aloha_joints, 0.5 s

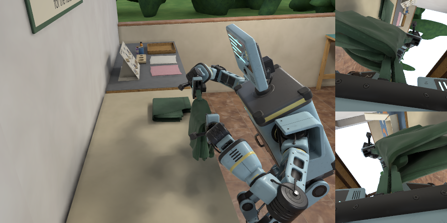R joints 116 69 -70 127 146 -43 44, 391 -115 1141, 0 96 -28, 0 -28 -96, 4. L joints 104 66 -55 127 139 -47 51, 392 113 1140, 0 -96 -28, 0 -28 96, 4. Torso joints 380. Base. Camera 612 1205 1764, -4 -89 -46, -100 6 -3
[1.813, 1.153, -0.955, 2.215, 2.419, -0.825, 0.892, 0.04, 2.031, 1.208, -1.214, 2.219, 2.553, -0.756, 0.767, 0.03, 0.380, 0.000, 0.000, 0.000]

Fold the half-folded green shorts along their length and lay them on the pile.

[1.811, 1.155, -0.953, 2.216, 2.421, -0.823, 0.890, 0.00, 2.030, 1.210, -1.212, 2.220, 2.556, -0.756, 0.764, 0.00, 0.380, 0.000, 0.000, 0.000]
